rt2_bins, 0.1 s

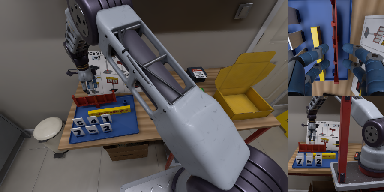R 831 301 963, -1 1 -100, 99 -12 -1, 26, tips 18 -21 147, 18 21 146, -18 21 146, -18 -21 147. Base. Head -17 47. Camera 213 167 1505, 65 -19 -73, -29 -96 0

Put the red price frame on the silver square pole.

0 129 128 120 128 128 128 207 128 130 128 128 127 128 128 127 128 128 129 128 128 128 128 128 128
